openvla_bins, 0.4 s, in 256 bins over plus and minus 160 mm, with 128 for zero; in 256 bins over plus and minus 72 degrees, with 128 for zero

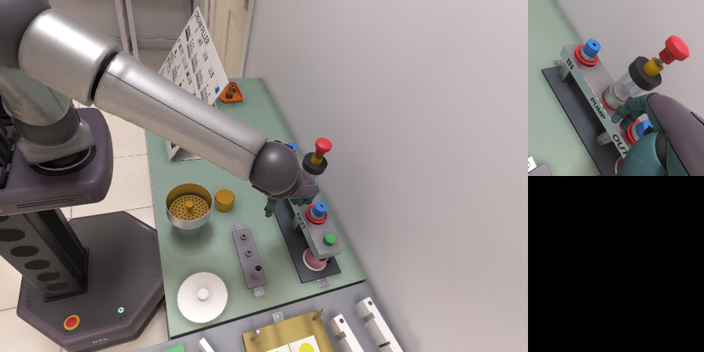R 40 57 652, -19 63 75, 68 -47 57, 68, tips 15 5 125, 24 88 125, 7 88 125, -10 40 66, -22 39 60. Base. Camera 1476, 19 -63 -75

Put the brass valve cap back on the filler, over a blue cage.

96 115 187 131 119 117 181 128 128 128 128 128 128 128 128 128 128 128 128 128 128 128 128 128 128
